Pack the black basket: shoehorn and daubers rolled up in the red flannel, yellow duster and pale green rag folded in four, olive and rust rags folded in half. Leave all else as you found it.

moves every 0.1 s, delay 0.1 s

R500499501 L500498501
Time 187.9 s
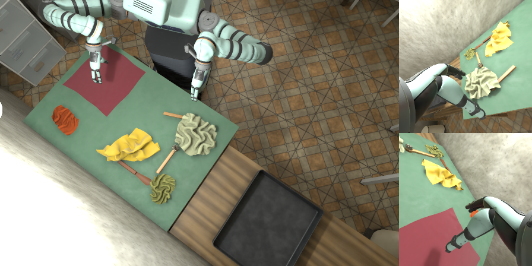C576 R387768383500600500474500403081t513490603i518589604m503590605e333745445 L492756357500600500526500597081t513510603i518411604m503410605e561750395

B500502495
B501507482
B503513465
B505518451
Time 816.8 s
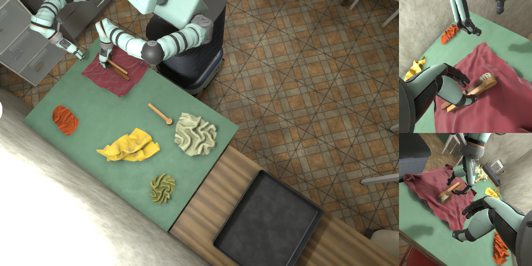C576 R346790417500600500582500443040t512513604i518565605m503566605e328774495 L380800416505598517544483588028t513481604i518440605m504440605e450736389

hold
L501497501
hold
hold
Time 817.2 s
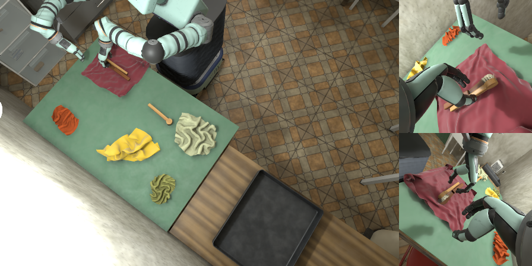C576 R346790417500600500582500443040t512513604i518565605m503566605e328774495 L380799416505598517544483588028t513481604i518440605m504440605e450735389

L508492494498502500500t500504500i500496500m500496500
L515486487497503499500
L521485481497503499500e521498483
L525487477497503499500
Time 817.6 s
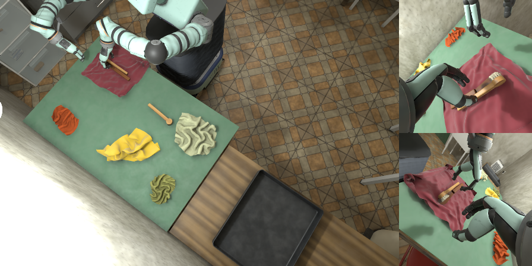C576 R346790417500600500582500443040t512513604i518565605m503566605e328774495 L385795411506599513547485587035t513484604i518437605m504437605e456733385

L528492473498503500500
L531495471498503500500
L532497470499503500500
L531498469499503500500
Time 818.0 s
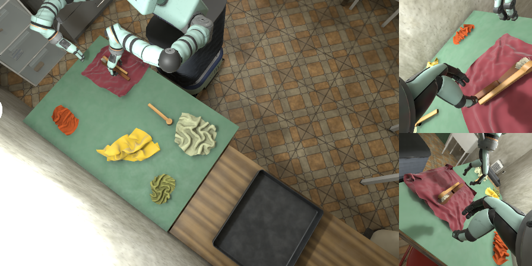C576 R346790417500600500582500443040t512513604i518565605m503566605e328774495 L398793398506599511551488585036t513485604i518436605m504436605e472733376

L531498469499502500500
L531498470499502500500
L532497470499502500500
L532497470499502500500
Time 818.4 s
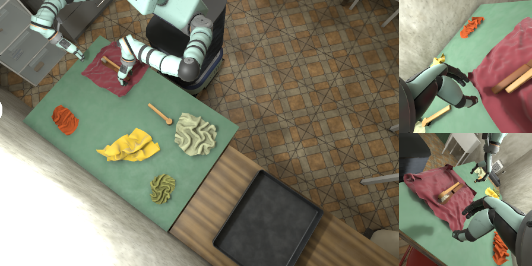C576 R346790417500600500582500443040t512513604i518565605m503566605e328774495 L411793384505599509554490583036t513485604i518436605m504436605e490737369

L531498470499503500500
L531498470499503500500
L531498470499502500500
L531497470499502500500
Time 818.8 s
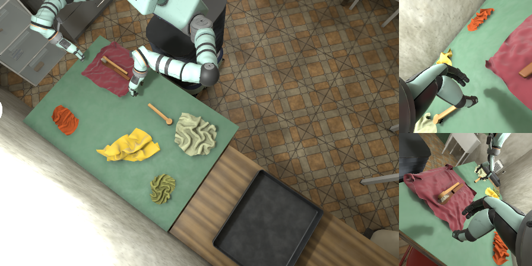C576 R346790417500600500582500443040t512513604i518565605m503566605e328774495 L425792371505600508558491581036t513485604i518436605m504436605e510742367

L530497470499502500500
L530498470499502500500
L529498472499502500500
L527498474499502500500
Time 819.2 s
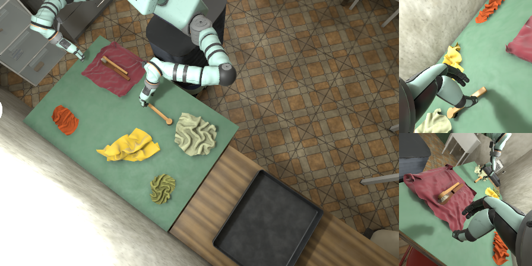C576 R346790417500600500582500443040t512513604i518565605m503566605e328774495 L438792357504600507561492579036t513485604i518436605m504436605e526747370

L524500477499502500500
L521504480499502500500
L516508484499502500500
L511511488499502500500
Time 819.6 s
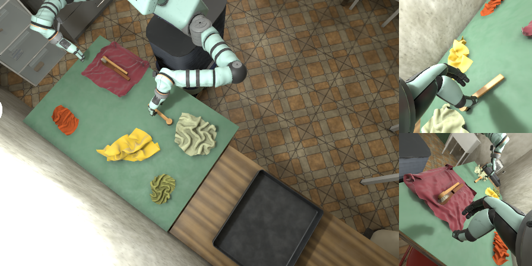C576 R346790417500600500582500443040t512513604i518565605m503566605e328774495 L447794348504600505563493577036t513485604i518436605m504436605e535749373

L508510491
L506508494500501500500
L504504498
hold
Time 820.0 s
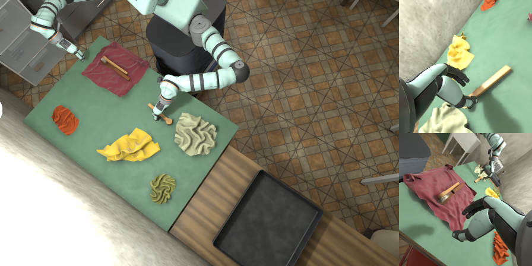C576 R346790417500600500582500443040t512513604i518565605m503566605e328774495 L450798345504600505565493576036t513485604i518436605m504436605e537751374

hold
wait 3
L499498501
hold
L500499502
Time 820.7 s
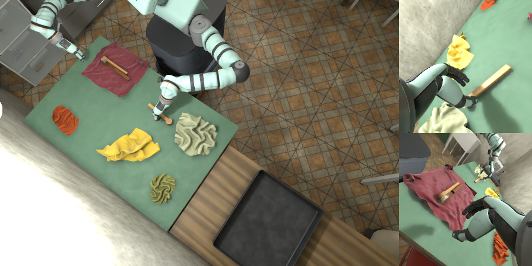C576 R346790417500600500582500443040t512513604i518565605m503566605e328774495 L449798345505600505565493576036t513485604i518436605m504436605e537751374

hold
hold
L499504501500501498500
L498511501499501495500
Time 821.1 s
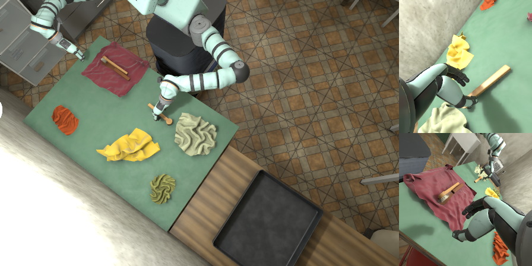C576 R346790417500600500582500443040t512513604i518565605m503566605e328774495 L449799345505600505565493576036t513485604i518436605m504436605e536751374

L498514502499501495500
L499513502499501497500
L500511501499500498500
L500509501499500499500
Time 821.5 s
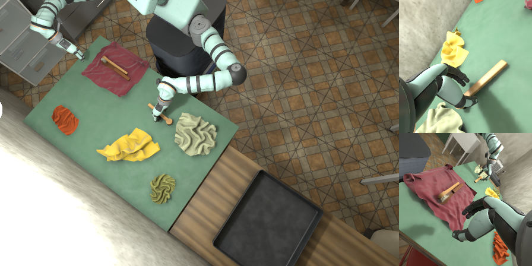C576 R346790417500600500582500443040t512513604i518565605m503566605e328774495 L448805345511599504565490575036t513485604i518436605m504436605e533752371

L500505501
hold
hold
L501498501
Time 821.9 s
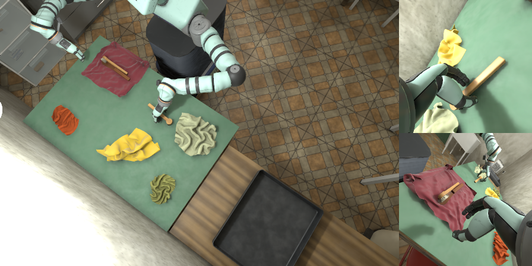C576 R346790417500600500582500443040t512513604i518565605m503566605e328774495 L448807345512599503565490575036t513485604i518436605m504436605e533753371

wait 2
Lt500495500i500504500m500505500
hold
Lt500495500i500504500
Lt500496500i500504500m500504500
Lt500496500i500504500m500504500
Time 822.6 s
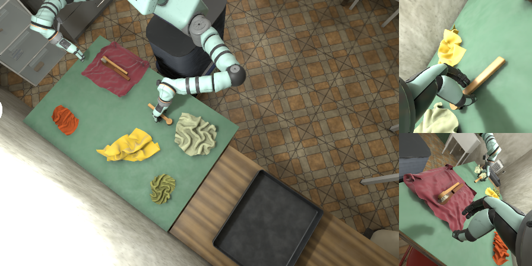C576 R346790417500600500582500443040t512513604i518565605m503566605e328774495 L448807345512599503565490575027t513480604i518440605m504441605e533753371

Li500504500m500504500
Lt500496500i500504500m500504500
Li500504500m500504500
Lt500496500i500504500m500505500
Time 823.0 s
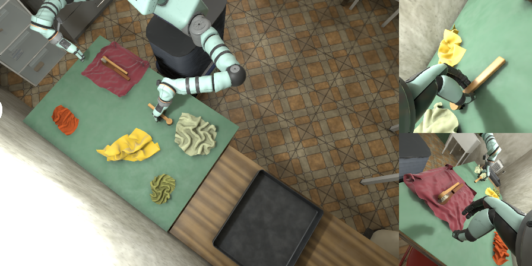C576 R346790417500600500582500443040t512513604i518565605m503566605e328774495 L448807345512599503565490575018t513476604i518445605m504446605e533753371

Lt500496500i500504500m500505500
Lt500501500i500504500m499500500
Lt500499500i500501500m500501500
Lt500493498i499503499m500502499
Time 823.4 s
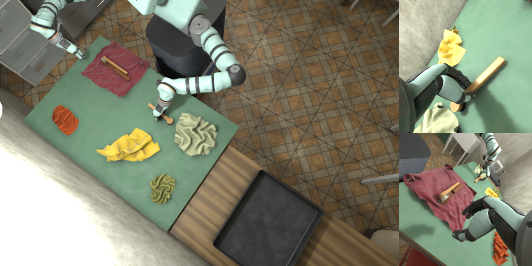C576 R346790417500600500582500443040t512513604i518565605m503566605e328774495 L448807345512599503565490575014t513476605i518449605m503449605e533753371

Lt501485496i499506498m500505498
Lt502482494i499509496m500506497
hold
Li500510497m501507498
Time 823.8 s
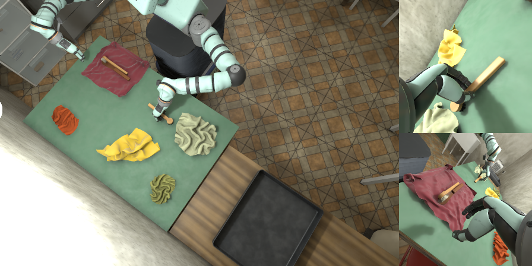C576 R346790417500600500582500443040t512513604i518565605m503566605e328774495 L448807345512599503565490575011t513473604i517449605m503449605e533753371

Lt501485495i500510497
hold
hold
hold
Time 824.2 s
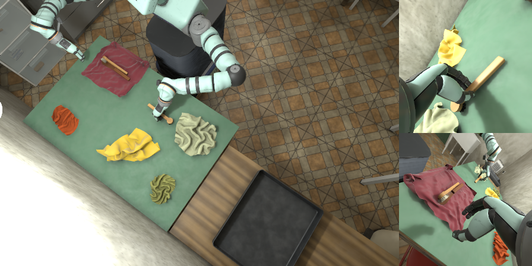C576 R346790417500600500582500443040t512513604i518565605m503566605e328774495 L448807345512599503565490575011t513473604i518449605m504449606e533753371

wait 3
L500488501
L499477503501499501500
L495471508
L490471513501498501500
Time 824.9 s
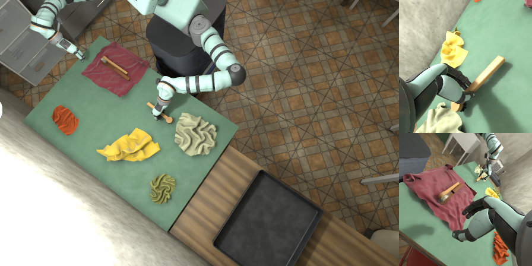C576 R346790417500600500582500443040t512513604i518565605m503566605e328774495 L448801346511599504565490576011t513473604i518449605m504449606e533751372

L484481521501497501500
L478492527501496502500e478493492
L476497529501495502500e473493491
L476497530501496501500e471493491
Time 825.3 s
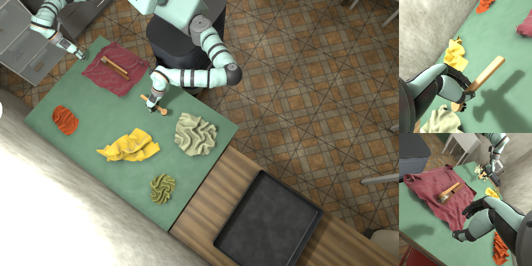C576 R346790417500600500582500443040t512513604i518565605m503566605e328774495 L438795357508599506560490579011t513473604i518449605m504449606e524747369

L476497531501496502500
L476497530502496502500
L476498530502496502500
L476498530501496502500
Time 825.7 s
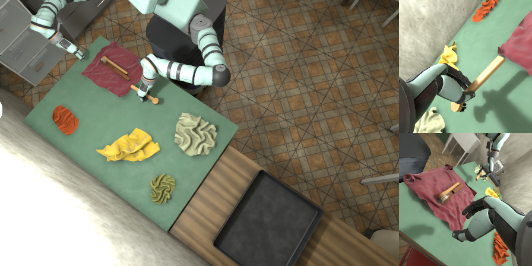C576 R346790417500600500582500443040t512513604i518565605m503566605e328774495 L429794369506600508556490582011t513473604i518449605m504449606e511744366

L476497530501496502500
L477497530501496502500
L477497530501496502500
L476497530502496502500m500507496
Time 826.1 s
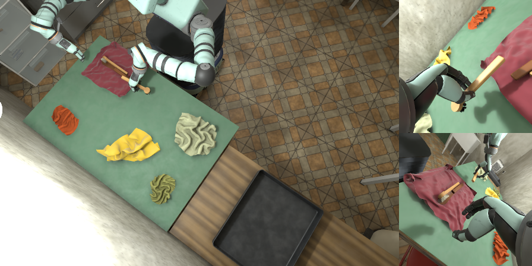C576 R346790417500600500582500443040t512513604i518565605m503566605e328774495 L418794382503600509551491586011t513473604i518449605m504449606e495739367

L476498529502496502500
L476499529501496502500
L477499528501497502500
L478501526501498501500
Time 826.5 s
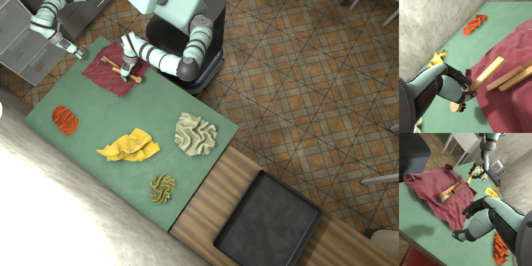C576 R346790417500600500582500443040t512513604i518565605m503566605e328774495 L406794395500599511545490588011t513473604i518449605m504449605e478734372

L480503523500498501500
L482504520500498502500
L487507515
L493511509
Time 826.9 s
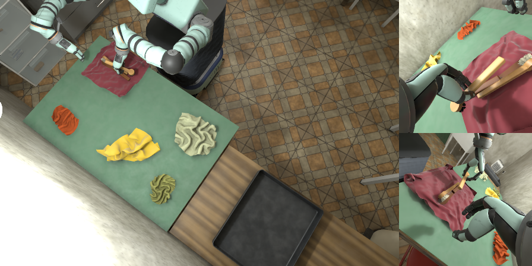C576 R346790417500600500582500443040t512513604i518565605m503566605e328774495 L397796404498599512543490590011t513473604i518449605m504449605e467734378

L498512504
L501510501
hold
L501500501
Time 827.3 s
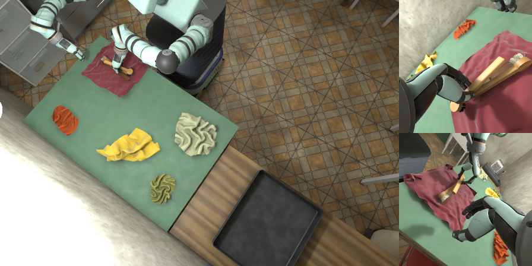C576 R346790417500600500582500443040t512513604i518565605m503566605e328774495 L396801406498599512543490590011t513473604i518449605m504449605e464736378

hold
L501498500
hold
hold
L502498500
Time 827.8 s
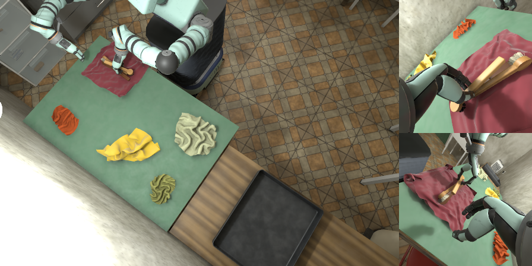C576 R346790417500600500582500443040t512513604i518565605m503566605e328774495 L396801406498599512543490590011t513473604i518449605m504449605e464736378

L503498499
hold
hold
hold
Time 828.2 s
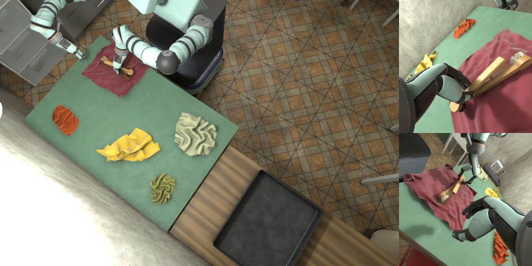C576 R346790417500600500582500443040t512513604i518565605m503566605e328774495 L396801405498599512543490590011t513473604i518449605m504449605e465736377

L500501501
L500504501
L501505500
L501505500
L500504500
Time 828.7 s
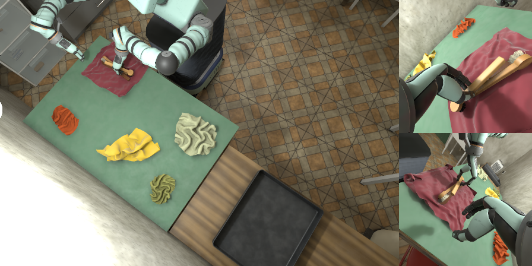C576 R346790417500600500582500443040t512513604i518565605m503566605e328774495 L396804406498599512543490590011t513473604i518449605m504449605e464737377

L500503500
hold
hold
Lt501489496i499507497m500505498
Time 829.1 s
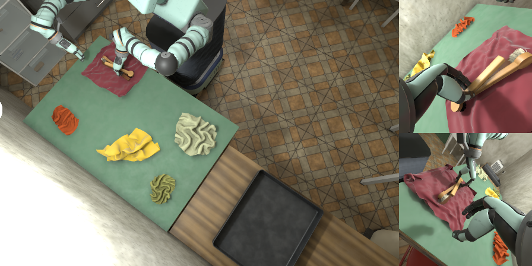C576 R346790417500600500582500443040t512513604i518565605m503566605e328774495 L395805405498599512543490590011t513473604i518449605m504449605e463738377

Lt500496499i500502499m500502499
Lt500501500i500499500m500499500
Lt500501500i500498500m500498500
Lt500501500i500498500m500498500
